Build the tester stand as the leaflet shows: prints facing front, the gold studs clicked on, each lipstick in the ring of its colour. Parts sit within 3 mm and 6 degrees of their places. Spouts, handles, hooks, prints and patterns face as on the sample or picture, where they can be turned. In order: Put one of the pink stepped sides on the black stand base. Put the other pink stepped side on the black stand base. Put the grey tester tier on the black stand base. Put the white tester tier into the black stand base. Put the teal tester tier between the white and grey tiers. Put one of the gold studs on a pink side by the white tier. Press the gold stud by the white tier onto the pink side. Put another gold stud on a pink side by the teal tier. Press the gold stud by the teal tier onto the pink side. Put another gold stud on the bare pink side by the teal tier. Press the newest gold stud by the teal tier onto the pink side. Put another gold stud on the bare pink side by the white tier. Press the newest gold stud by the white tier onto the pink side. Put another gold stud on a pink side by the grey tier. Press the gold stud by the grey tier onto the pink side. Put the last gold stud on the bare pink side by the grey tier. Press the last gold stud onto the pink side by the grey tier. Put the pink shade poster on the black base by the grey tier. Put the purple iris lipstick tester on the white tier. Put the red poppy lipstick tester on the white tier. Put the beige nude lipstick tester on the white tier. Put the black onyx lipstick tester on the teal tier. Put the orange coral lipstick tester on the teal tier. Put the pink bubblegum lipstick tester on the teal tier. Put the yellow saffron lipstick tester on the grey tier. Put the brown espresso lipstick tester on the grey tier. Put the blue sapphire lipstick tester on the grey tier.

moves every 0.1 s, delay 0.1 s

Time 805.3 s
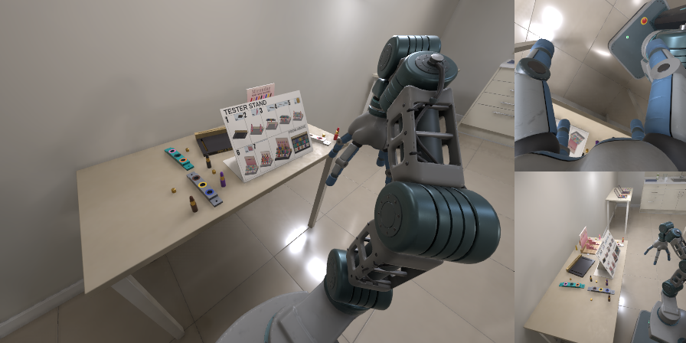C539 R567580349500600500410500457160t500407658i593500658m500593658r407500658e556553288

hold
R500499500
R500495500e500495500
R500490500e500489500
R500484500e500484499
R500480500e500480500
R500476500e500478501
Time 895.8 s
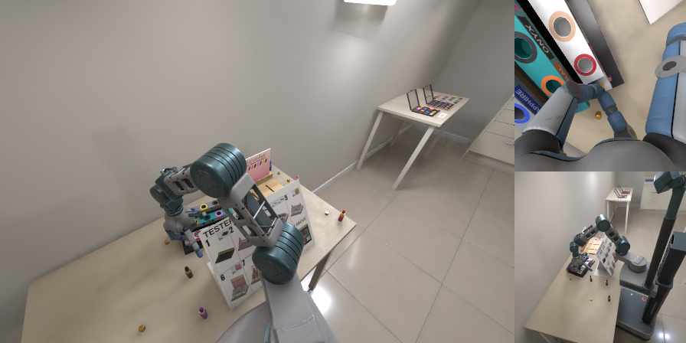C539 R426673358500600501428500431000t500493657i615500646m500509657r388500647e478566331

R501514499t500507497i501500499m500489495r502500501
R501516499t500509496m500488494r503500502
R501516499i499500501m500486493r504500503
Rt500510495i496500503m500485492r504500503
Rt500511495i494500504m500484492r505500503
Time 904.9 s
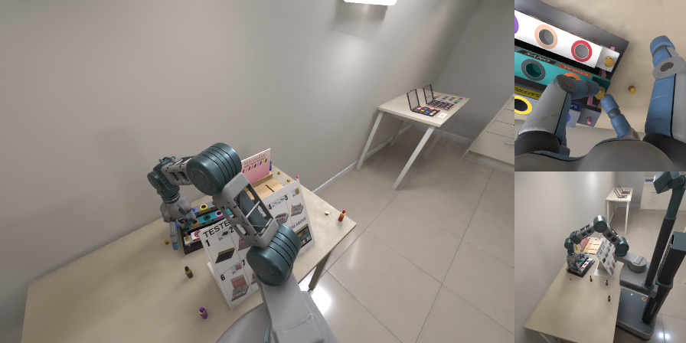C539 R421667367500600500400500496010t500485656i598500655m500515656r395500653e475567334

R500499500t500505498m500491496
Rt500499500m500499500
R500499500t500498500m500502500
R500498500t500496500m500504500
R500494500m500504499
R500491500
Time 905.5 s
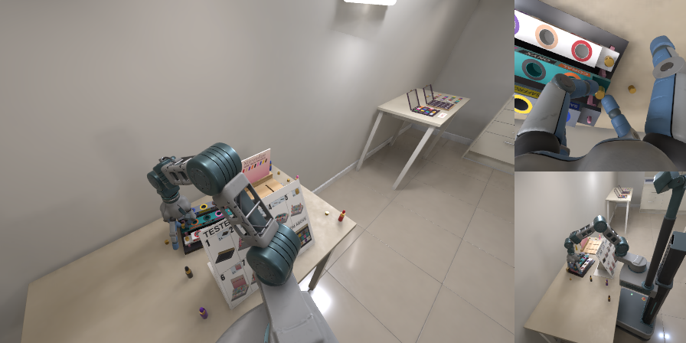C539 R421667367500600500400500496016t500482656i598500655m500517657r395500653e476567334

R500493500t500498500i512500494m500503500r492500494
Rt500497501i518500489m500503501r487500490
Ri518500489r486500489
Ri514500490m500502501r488500491
Ri510500492
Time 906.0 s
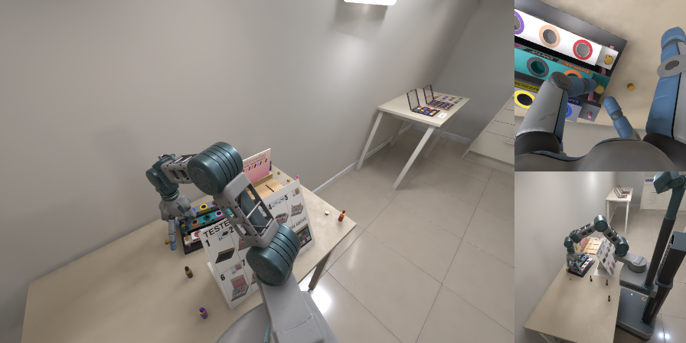C539 R421664367500600500400500496023t500479657i612500647m500521657r385500645e476566333

Rt500505500i508500493m500496500r495500496
hold
R501501501t500505500m500495500
Rt500505500m500495500r499500499
R500500500t500505500m500496500
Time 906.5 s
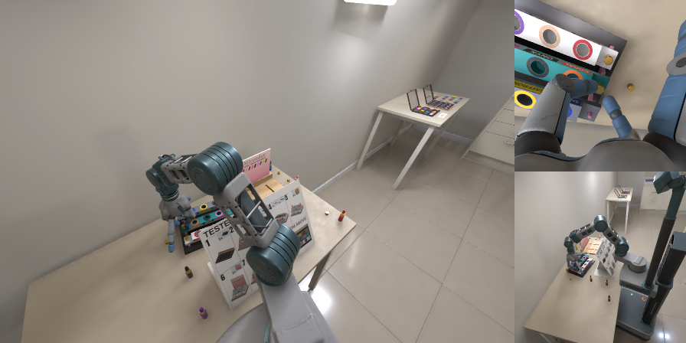C539 R421665367500600500400500496015t500483657i623500638m500518657r377500639e476566334

Rt500505500m500495500
Rt500505500m500495500
Rt500505500m500495500
Rt500505500m500495500
Rt500504500m500495500
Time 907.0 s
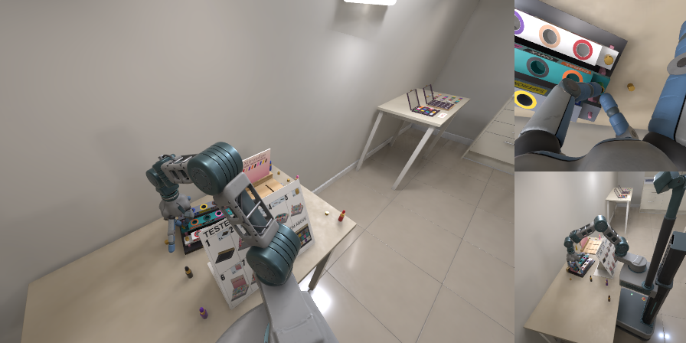C539 R421665367500600500400500496002t500490658i624500638m500512657r376500638e476566334

Rt500501500m500497500
Rt500505498i499500501m500494497r501500500
R500501500i497500503m500494497r504500504
Ri496500504r506500505
R501501500i495500504r507500506
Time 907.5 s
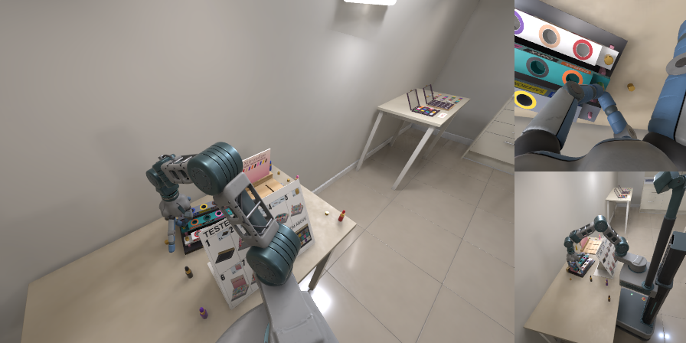C539 R421665367500600500400500496000t500493658i622500640m500509658r379500641e476566334

R501501500i493500505r506500505
R500502500i493500505r506500504
R500504500r504500503
R500505500t500503498m500495497r503500502
R500508500t500505497i498500502m500492496
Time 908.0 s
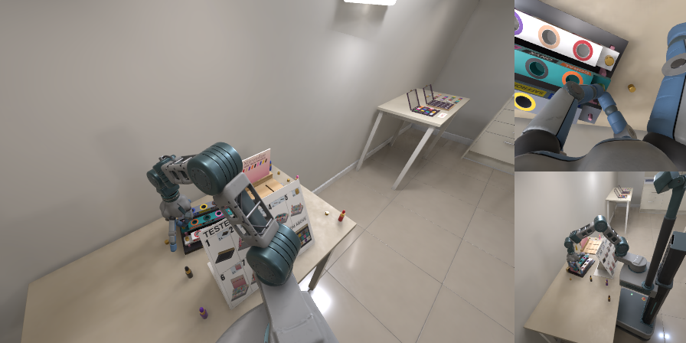C539 R421666368500600500400500496000t500494658i614500646m500509658r387500647e476567334

R500511500t500507496i497500502m500489494r502500502
R500514500t500508496i496500503m500488494r504500502
R500515500t500509496i495500503m500487493r504500503
R500515500t500510495i495500503m500486492r502500501
Ri495500503m500484491r504500503
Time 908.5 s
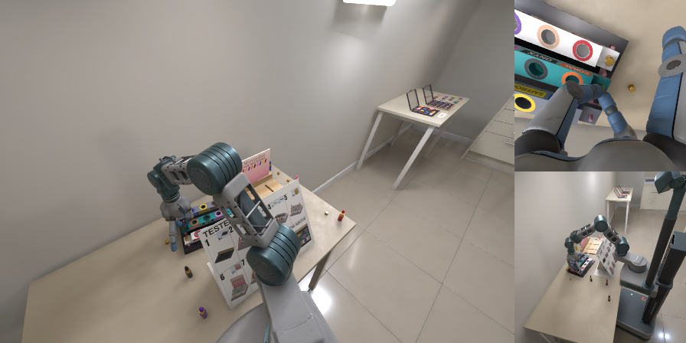C539 R421666368499600500400499496000t500494657i608500650m500509657r390500649e475567335

Rt500511494i495500503m500483490
Rt500512494i495500503m500482490r504500503
Rt500513493i494500503m500481489r502500501
Ri494500503
R500514500t500512493r499500499
R500504500t500506496i504500498m500488493r494500496
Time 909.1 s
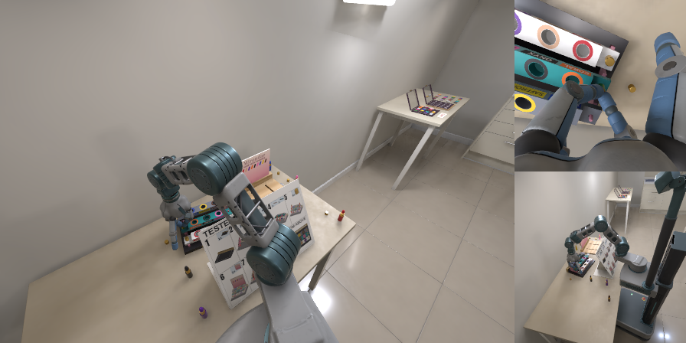C539 R421666368499600500400499496000t500494657i601500654m500509657r395500652e475567335

R501491501t500493499i513500493m500503498r487500491
R511477505t500484500i519500488m500513500r483500487
R524465509t500484501m500515501r488500491
R536465514i513500489r492500493
R541467517i508500493
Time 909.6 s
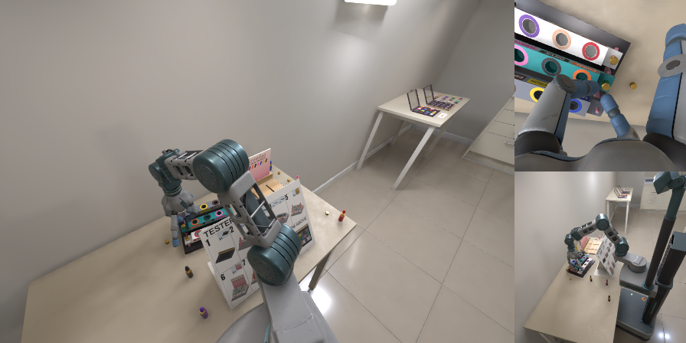C539 R428656370499600500400499496021t500479657i617500644m500519657r379500641e485562332

R543468518
R543468518e535491499
R543468518
R543468518
R542468518
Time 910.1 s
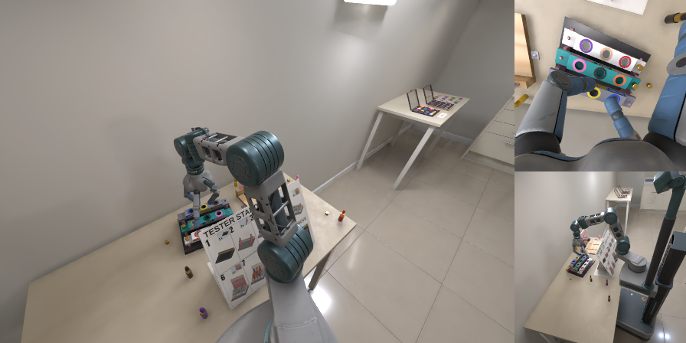C539 R450639379499600500400499496027t500477658i623500638m500523658r376500638e503557331

R542468517
R543469518
R543468518
R543469518
R542468517
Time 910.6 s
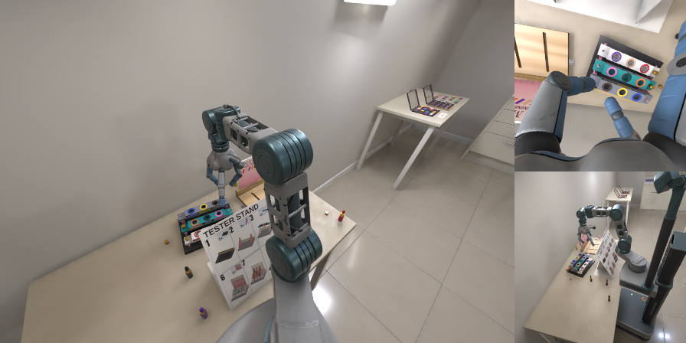C539 R472622389499600500400499496027t500477658i623500638m500523658r376500638e515555329

R543469517
R544470517500500499500
R546474516e516502507
R549479514e519502507
R552489511
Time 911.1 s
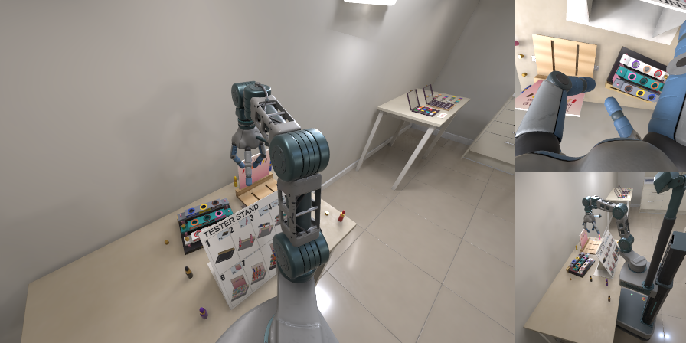C539 R493608396500600500400500495027t500477658i623500638m500523658r376500638e522555331

R555499508
R554508503
R554514500500500500500
R553517499
R553518499
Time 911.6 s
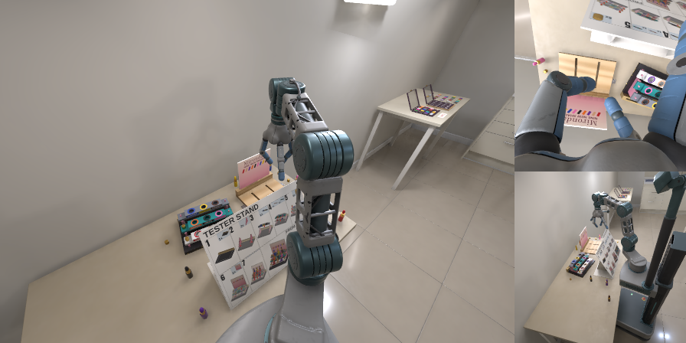C539 R524610400500600500400500495027t500477658i623500638m500523658r376500638e536555329

R553518499
R553518499
R553518499
R553519499
R553519499
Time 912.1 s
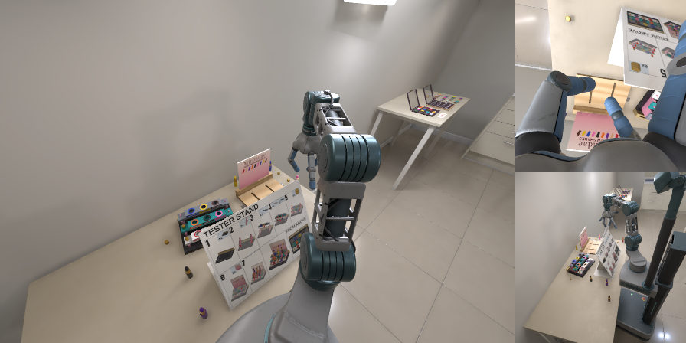C539 R552619399500600500400500495027t500477658i623500638m500523658r376500638e547555327

R553519499
R551521499
R549524499
R540529499
R530533500
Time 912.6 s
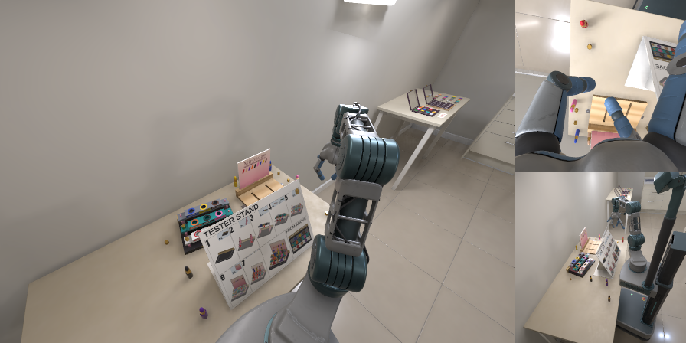C539 R578631399500600499400500495027t500477658i623500638m500523658r376500638e558558331

R519536500
R512537500
R506538499
R502538500
R500538500
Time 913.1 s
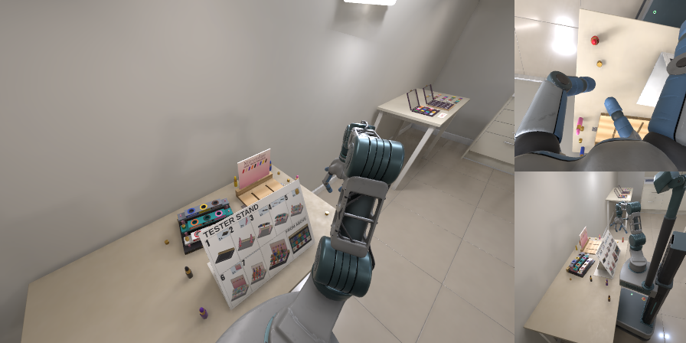C539 R586650398500600499400500495027t500477658i623500638m500523658r376500638e563562335

R500539500
R500539500
R499538500
R499534500
R500529500
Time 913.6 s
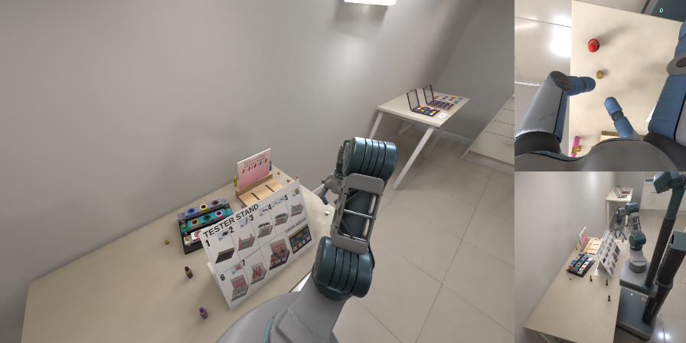C539 R586670398500600499400500495027t500477658i623500638m500523658r376500638e565567342

R500520500
R500512500
R500505500
hold
R500500500
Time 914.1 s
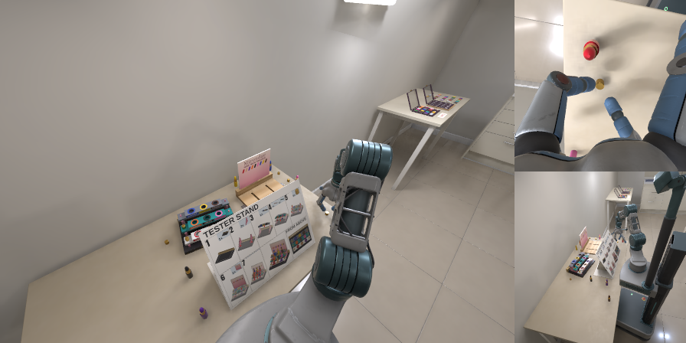C539 R586678399500600500400500495027t500477658i623500638m500523658r376500638e566569345

hold
hold
R500509500500499500500
R500517500
R500518500
R499513500
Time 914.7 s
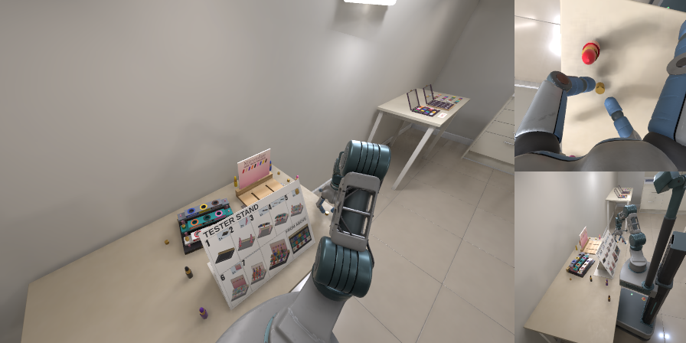C539 R586684399500600500400500494027t500477658i623500638m500523658r376500638e567571347

R499507499
hold
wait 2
Rt500511500m500489500
Rt500504499i500500501m500494498
Rt500504500i501500500m500496500
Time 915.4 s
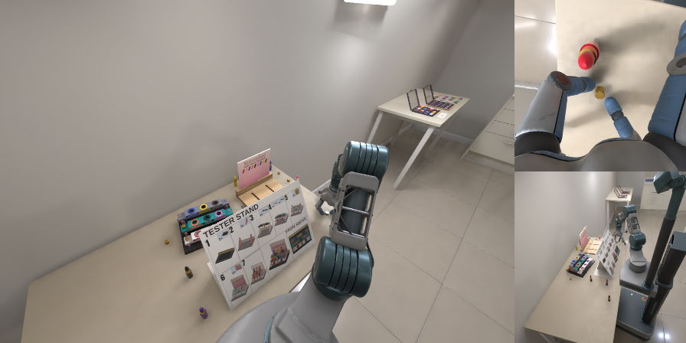C539 R586685398500600500400500494019t500481658i623500638m500519658r376500638e567572348

Rt500502499m500498499
Rt500507498i498500502m500492497r501500501
Rt500511495i495500504m500485493r505500504
Rt500512494i493500506m500482490r507500506
Ri493500506r507500506
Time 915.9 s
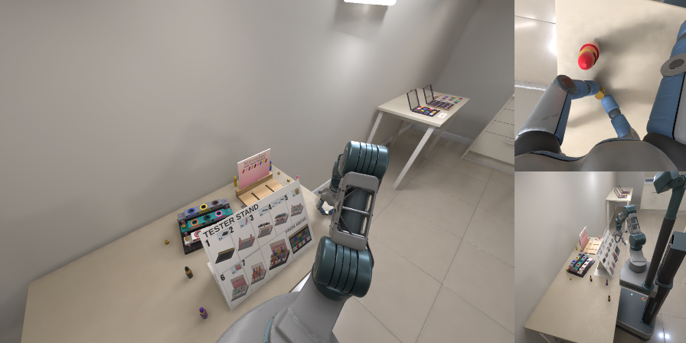C539 R586685398500600500400500494011t500485657i621500641m500515657r379500641e567572348

Ri493500505m500483491r507500505
Ri493500505r507500505
Ri493500505r507500505
Ri493500505r507500505
Ri493500505r507500505
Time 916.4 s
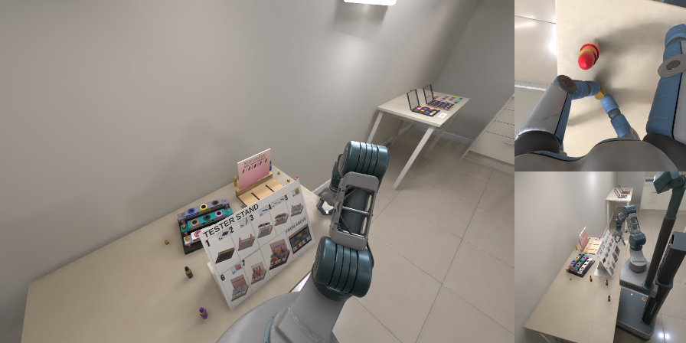C539 R586685398500600500400500494010t500486657i612500648m500515656r388500648e567572348

R500498500i493500504r507500504
R498487501
R495475503500499500500
R483466508500496500500i497500502r504500502
R471463515500494500500i496500502r505500502
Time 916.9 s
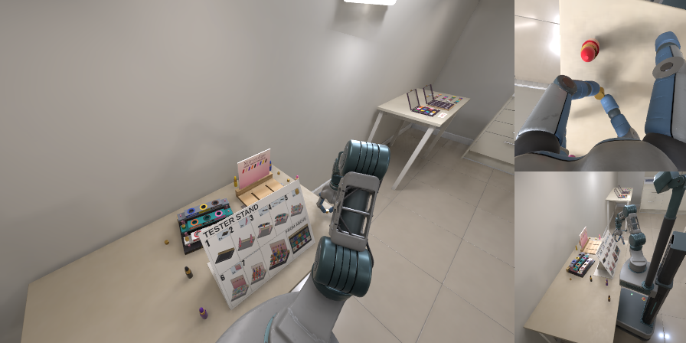C539 R585678399500600500400500493010t500486657i603500653m500515656r397500653e564568345

R464461518500493500500
R463460518500493500500i499500500r504500502
R464460518500493500500i498500500
R463461518500493500500
R463461519500493501500i497500501
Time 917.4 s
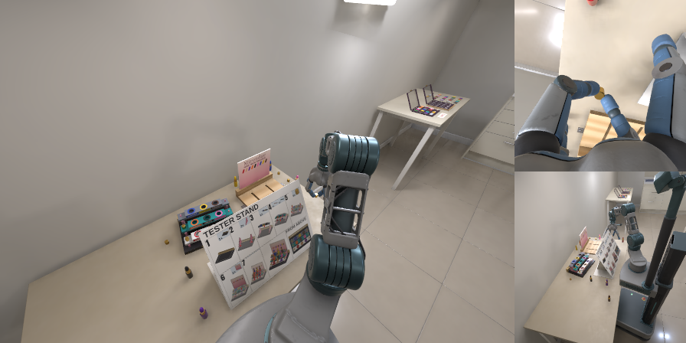C539 R566658408500600501402501481010t500486657i599500655m500515657r402500656e553563343

R464461518499493501500
R464461518499493500500
R463461518500493500500
R463460518500493500500
R465460518500493500500
